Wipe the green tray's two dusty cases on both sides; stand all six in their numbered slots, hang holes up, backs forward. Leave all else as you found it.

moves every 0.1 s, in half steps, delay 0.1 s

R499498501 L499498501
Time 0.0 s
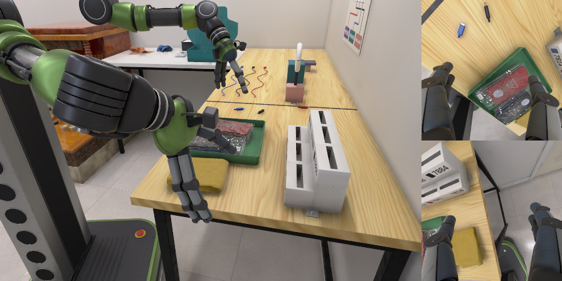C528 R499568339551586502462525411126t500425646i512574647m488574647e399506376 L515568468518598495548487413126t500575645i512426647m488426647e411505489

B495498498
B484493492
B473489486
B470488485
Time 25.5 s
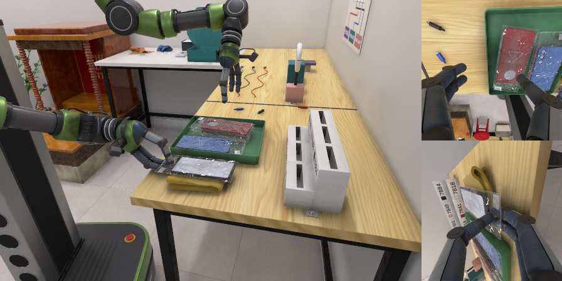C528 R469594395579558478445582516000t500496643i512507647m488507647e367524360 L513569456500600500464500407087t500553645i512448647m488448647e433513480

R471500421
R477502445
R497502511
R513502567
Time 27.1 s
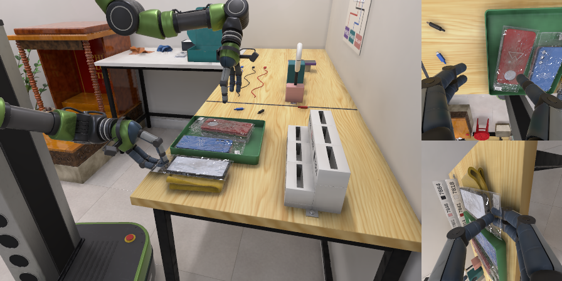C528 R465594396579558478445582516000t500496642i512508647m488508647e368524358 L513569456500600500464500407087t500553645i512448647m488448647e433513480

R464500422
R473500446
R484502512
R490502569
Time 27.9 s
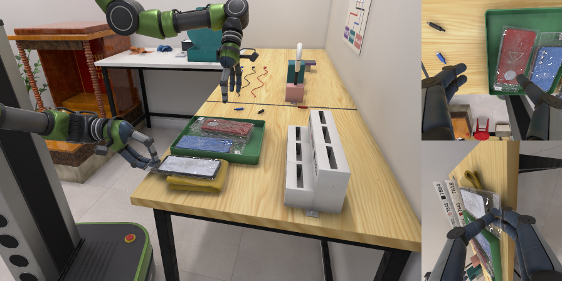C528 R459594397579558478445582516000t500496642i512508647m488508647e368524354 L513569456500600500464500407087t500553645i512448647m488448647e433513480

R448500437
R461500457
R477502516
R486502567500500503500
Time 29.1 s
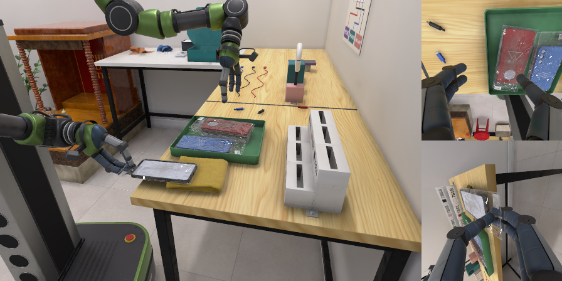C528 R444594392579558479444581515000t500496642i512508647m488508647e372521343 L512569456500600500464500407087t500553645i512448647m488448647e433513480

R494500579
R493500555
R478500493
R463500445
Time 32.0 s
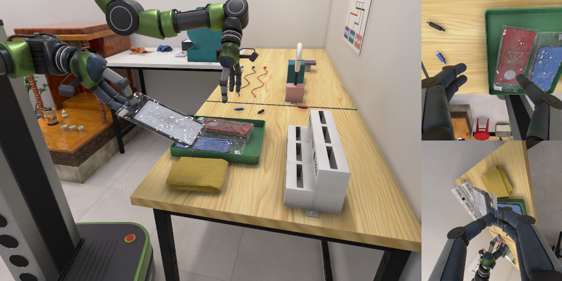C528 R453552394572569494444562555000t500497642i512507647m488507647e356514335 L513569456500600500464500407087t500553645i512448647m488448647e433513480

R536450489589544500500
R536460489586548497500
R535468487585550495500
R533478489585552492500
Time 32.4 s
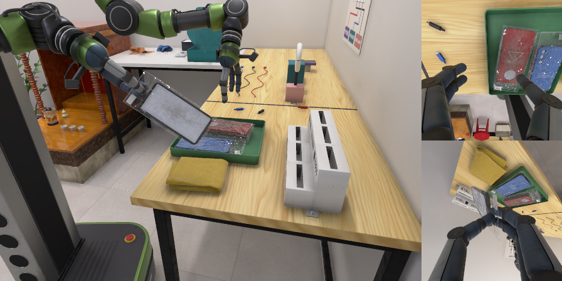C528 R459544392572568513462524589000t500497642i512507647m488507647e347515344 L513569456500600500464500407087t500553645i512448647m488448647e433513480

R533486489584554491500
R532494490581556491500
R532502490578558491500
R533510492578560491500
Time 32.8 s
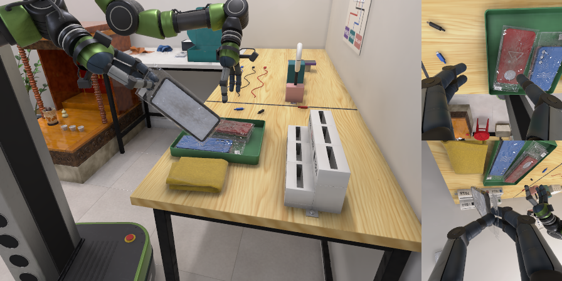C528 R465541391581556520491478597000t500497642i512507647m488507647e346517352 L513569456500600500464500407087t500553645i512448647m488448647e433513480

R533518492577562489500
R531526493575562491500
R531532493575564491500
R531540493573566490500
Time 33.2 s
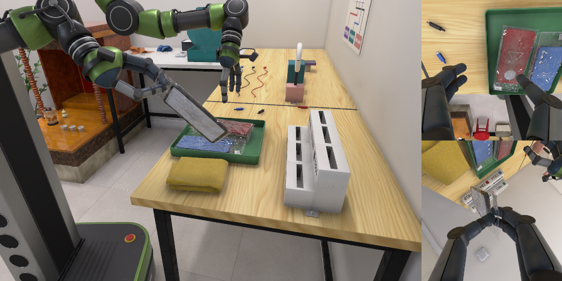C528 R471543389589543512519438576000t500497642i512507647m488507647e348519357 L513569456500600500464500407087t500553645i512448647m488448647e433513480

R531546493573568490500
R533552494571568492500
R533556494570568493500
R529554496563560494500
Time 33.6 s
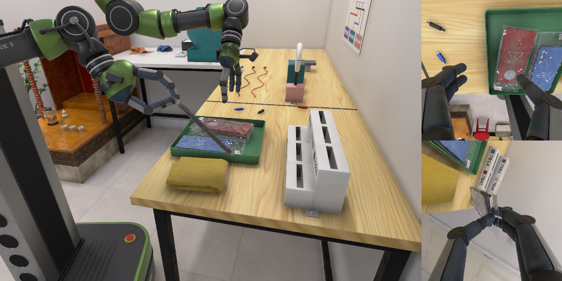C528 R477550388593536493536413534000t500497642i512507647m488507647e353522361 L513569456500600500464500407087t500553645i512448647m488448647e433513480

R523548495553552495500
R513532496534534496500
hold
R500504500507506499500t500522487
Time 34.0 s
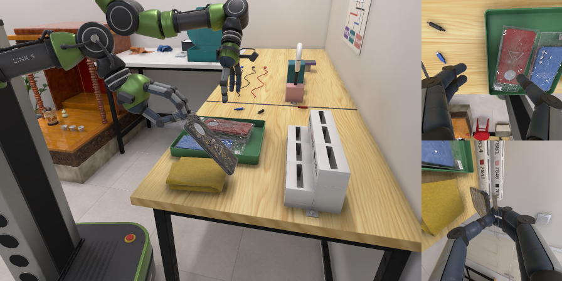C528 R481558386589538476538408494000t500497642i512507647m488507647e359523364 L513569456500600500464500407087t500553645i512448647m488448647e433513480

hold
hold
hold
R489520502500500503500
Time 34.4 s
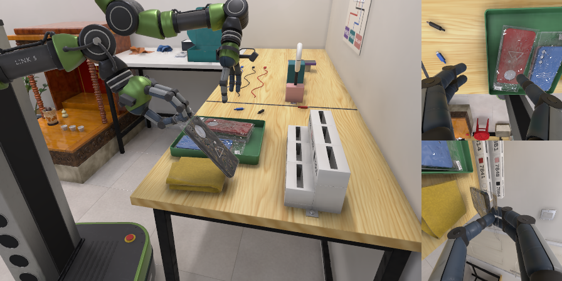C528 R482559386589539475537408490000t500497642i512507647m488507647e359523365 L513569456500600500464500407087t500553645i512448647m488448647e433513480

R478542506501500504500
R464570508501500507500
R457586512502500509500
R453600511504500510500
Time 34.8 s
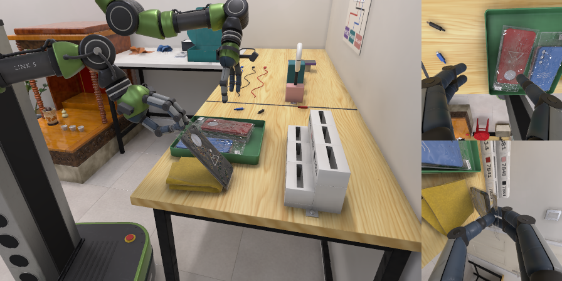C528 R478567387588541475540409489000t500497642i512507647m488507647e358523364 L513569456500600500464500407087t500553645i512448647m488448647e433513480

R453608511504498513500
R460608510504498516500
R469602507505500517500
R478582506506500519500
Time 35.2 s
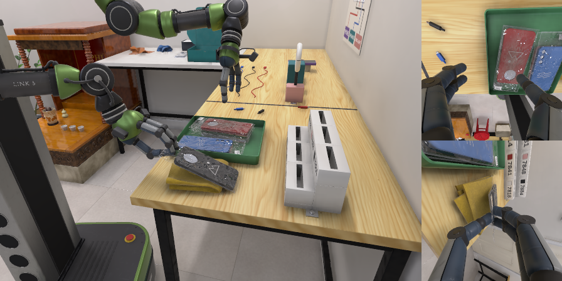C528 R471584389585547476546412488000t500495643i512507646m488507646e357523362 L513569456500600500464500407087t500553645i512448647m488448647e433513480

R483562499505500520500t500525484
R481536477504500516500
R478518464
R487510501t500528481i500476487
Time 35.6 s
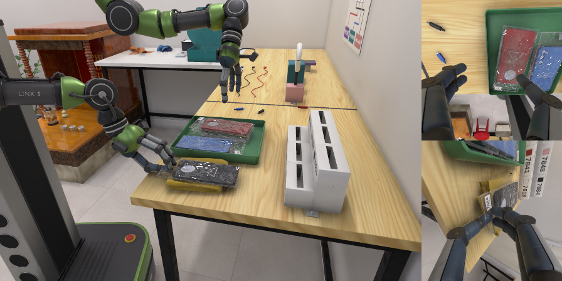C528 R469594388581554478553416486000t500493645i512507646m488508647e359523363 L513569456500600500464500407087t500553645i512448647m488448647e433513480

R501508551
R508506571
hold
R491504490
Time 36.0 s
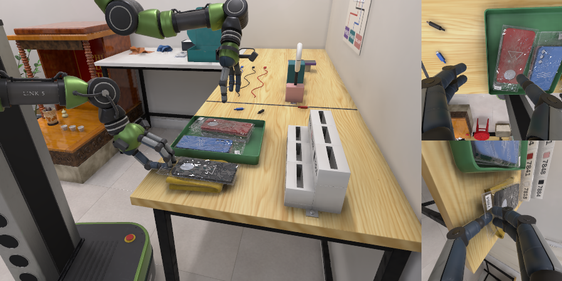C528 R469594394581554477552416485000t500493645i512508647m488508646e361524363 L512569456500600500464500407087t500553645i512448647m488448647e433513480

R475504437503498506500
R469504422
hold
R494504508
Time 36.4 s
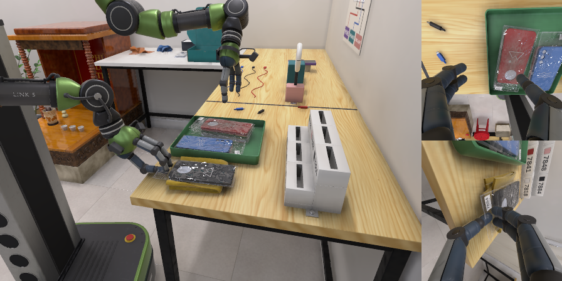C528 R466594387581555478553416485000t500493645i512508646m488508647e356523362 L513569457500600500464500407087t500553645i512448647m488448647e433513480

R509506563
R515506579
R510504556
R489504491
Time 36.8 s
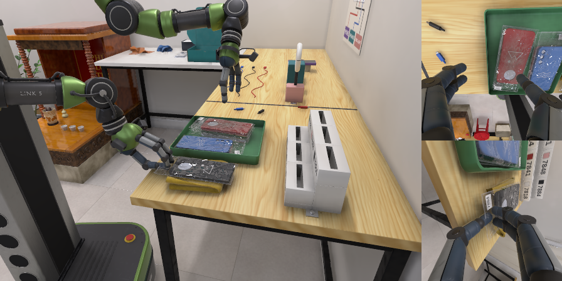C528 R467594394581555477552416485000t500493645i512508647m488508646e360523362 L513569456500600500464500407087t500553645i512448647m488448647e433513480

R470504435
R468504421
R476504444
R492504510
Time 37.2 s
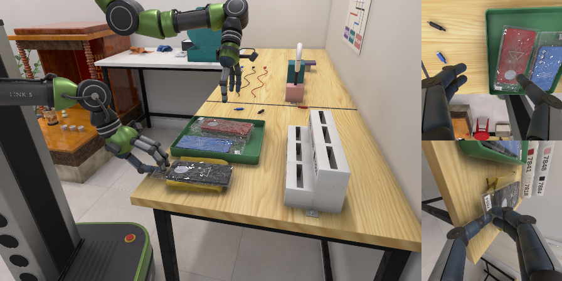C528 R464594388581555479553416485000t500493645i512508646m488508647e356522361 L513569457500600500464500407087t500553645i512448647m488448647e433513480

R507506567
R512506581
R506504557
R486504491
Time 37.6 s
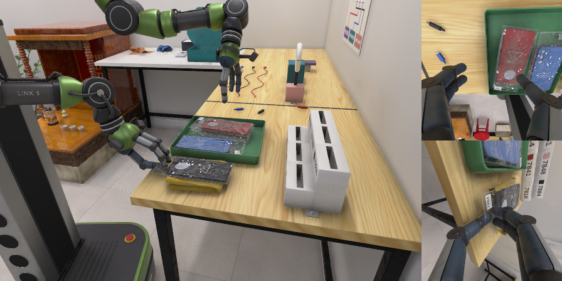C528 R465594395581554477552416485000t500493645i512508647m488508646e359523360 L513569456500600500464500407087t500553645i512448647m488448647e433513480

R466504436
R464504422
R468504445
R480504510
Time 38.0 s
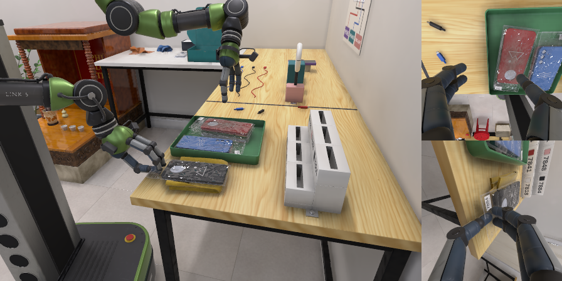C528 R462594388581555478553416486000t500492645i512508646m488508646e354522359 L512569457500600500464500407087t500553645i512448647m488448647e433513480

R486506567
R491506582
R489504559
R469504499
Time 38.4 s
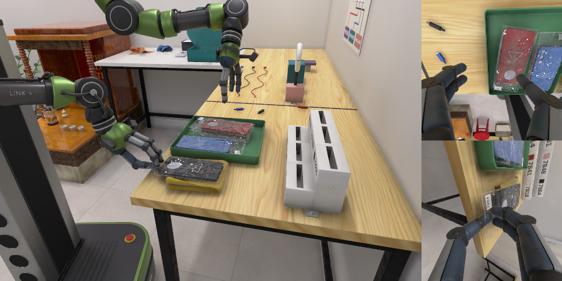C528 R460594396581554477552416485000t500492645i512508647m488508646e357522357 L513569456500600500464500407087t500553645i512448647m488448647e433513480

R448502450
R446504435
R459504456
R474504516
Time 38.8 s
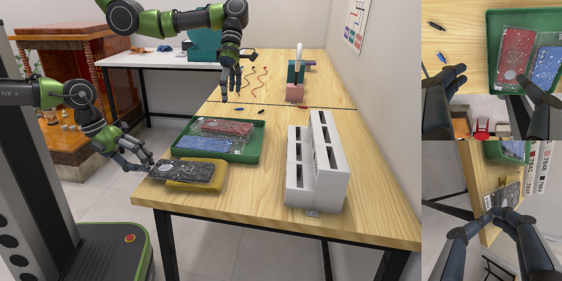C528 R454594391581555478553416486000t500492645i512508646m488508646e353520353 L513569456500600500464500407087t500553645i512448647m488448647e433513480

R483504567
R488502579
R489502556t500529481m500476488
R470502497
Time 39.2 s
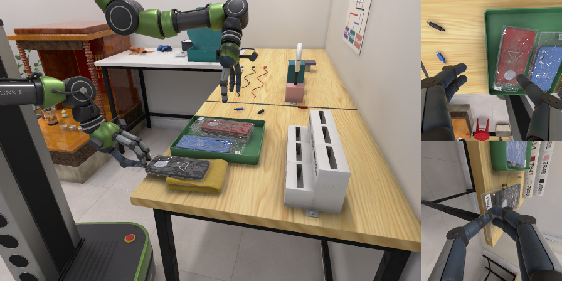C528 R451595398581554477552416485000t500492645i512508647m488508646e357520351 L513569456500600500464500407087t500553645i512448647m488448647e433513480

R451502450
R449502435
R461502454
R477502513
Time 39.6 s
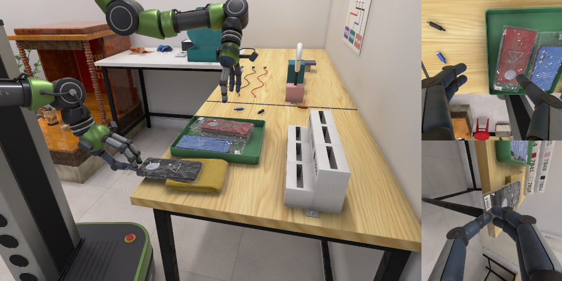C528 R445595393581555478553416486000t500492645i512508646m488508647e354518346 L512569456500600500464500407087t500553645i512448647m488448647e433513480

R487502566
R494502579
R493502555
R478500496
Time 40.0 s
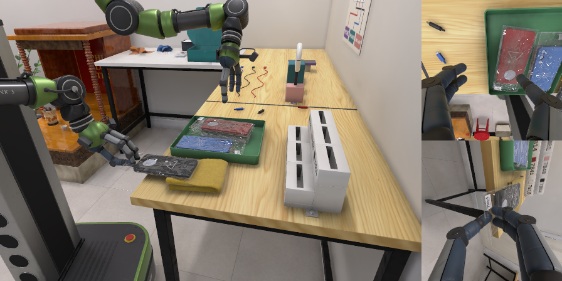C528 R443595401581555478553416485000t500492645i512508647m488508646e359519345 L513569456500600500464500407087t500553645i512448647m488448647e433513480

R461500446
R461500433
R471502453
R492502510
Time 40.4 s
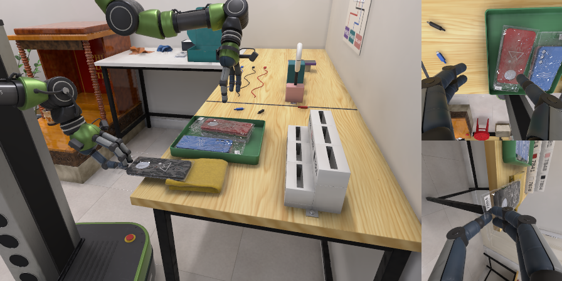C528 R439595395581555478553416486000t500492645i512508646m488508647e357517340 L512569456500600500464500407087t500553645i512448647m488448647e433513480

R507500561
R514492574499502501500
R510484558499500499500
R503484533499500499500
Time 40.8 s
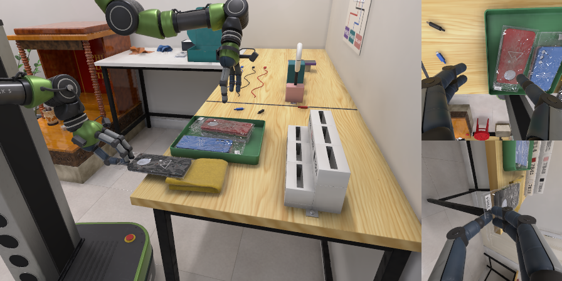C528 R439594402581554477552416486000t500492645i512508646m488508646e361519342 L513569456500600500464500407087t500553645i512448647m488448647e433513480

hold
hold
hold
hold
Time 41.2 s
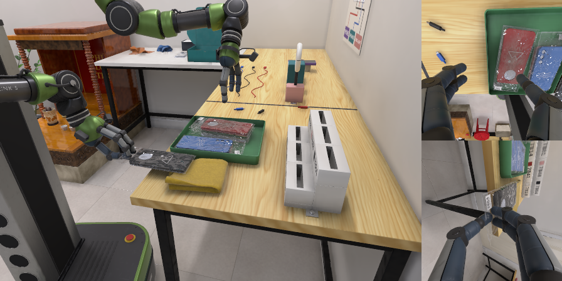C528 R440592404582553477551415486000t500493645i512507646m488507646e364520343 L513569456500600500464500407087t500553645i512448647m488448647e433513480

hold
R500500500501500501500t500507496i500489493m500489493
Rt500510494
Rt500514492
Rt500520489i500491495
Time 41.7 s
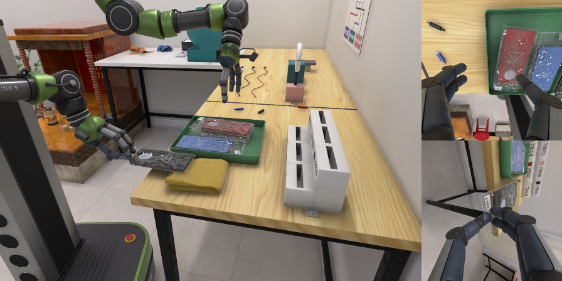C528 R440592404582553477551415486000t500491645i512506645m488506645e364520343 L513569456500600500464500407087t500553645i512448647m488448647e433513480

Rt500522488m500491495
Ri500490495
R499500501
hold
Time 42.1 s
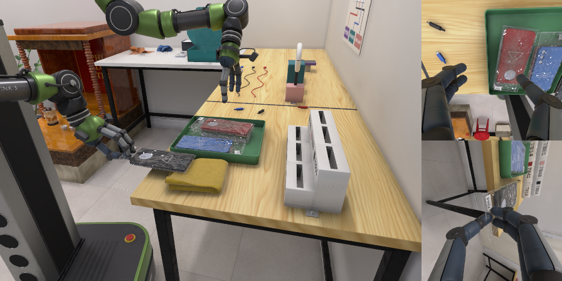C528 R440592404582553477551415486000t500493644i512508645m488508645e364520343 L513569456500600500464500407087t500553645i512448647m488448647e433513480

hold
hold
hold
R500502500
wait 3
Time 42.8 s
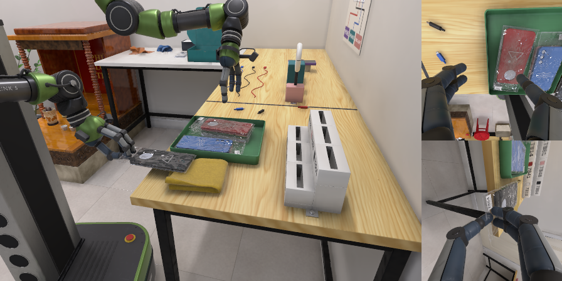C528 R440593404582553477551415486000t500494644i512508645m488508645e364520343 L513569456500600500464500407087t500553645i512448647m488448647e433513480

Rt500505498i500490494
Rt500507497i500483490m500483490
Rt500511496i500484491m500484491
Rt500517493i500487493
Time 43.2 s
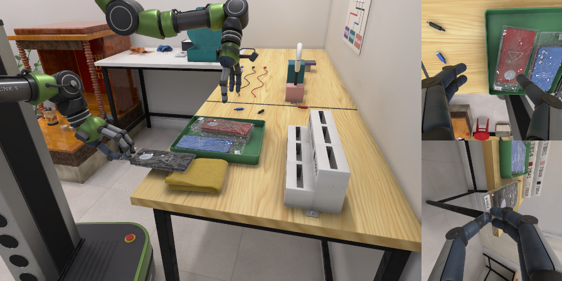C528 R440593404582553477551415486000t500490645i512504642m488505643e364520343 L513569456500600500464500407087t500553645i512448647m488448647e433513480

Rt500523488m500489494
Rt500527484i500489494
Rt500527483i500488493m500488493
hold
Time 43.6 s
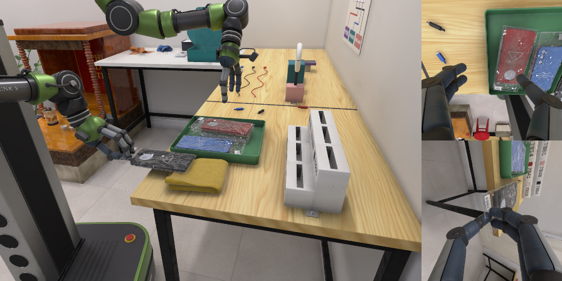C528 R440593404582553477551415486000t500492645i512505642m488505642e364520343 L513569456500600500464500407087t500553645i512448647m488448647e433513480

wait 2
R499498501
R499494501
R499492501
R499492499
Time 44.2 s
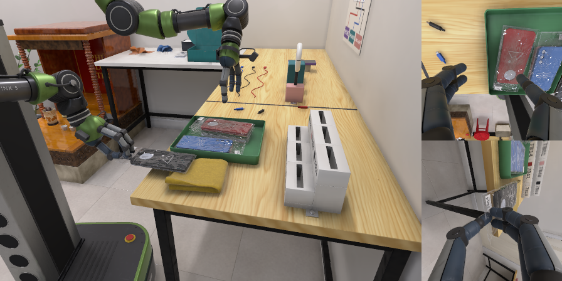C528 R440592404582553477551415486000t500492645i512505642m488505642e364520343 L513569456500600500464500407087t500553645i512448647m488448647e433513480

hold
hold
hold
Rt500506497i500489494m500489494
Rt500509495i500483489m500482489
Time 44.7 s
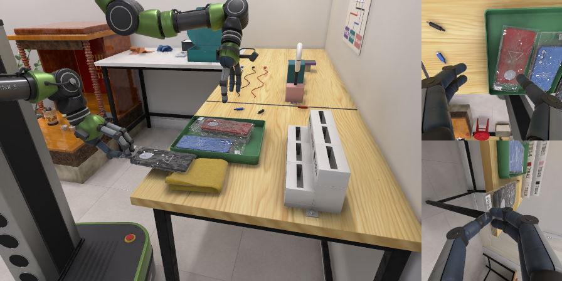C528 R440591404582553477551415486000t500492645i512505642m488505642e364520343 L513569456500600500464500407087t500553645i512448647m488448647e433513480

Rt500514493
Rt500520489i500486491m500485491
Rt500524487i500489493m500488492
hold
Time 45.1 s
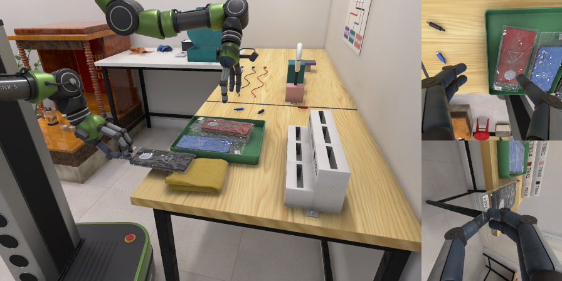C528 R440591404582553477551415486000t500489646i512501639m488501639e364520343 L513569456500600500464500407087t500553645i512448647m488448647e433513480

Ri500488493
hold
hold
R493472504
R487444504
